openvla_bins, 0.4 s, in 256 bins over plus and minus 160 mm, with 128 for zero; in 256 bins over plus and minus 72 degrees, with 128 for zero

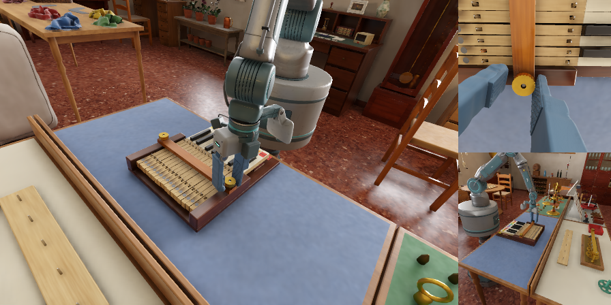R 14 67 570, -10 80 60, 84 -25 48, 36. Base. Camera 1196, 10 -79 -60

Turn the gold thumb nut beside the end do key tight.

128 128 128 128 128 128 0 128 128 128
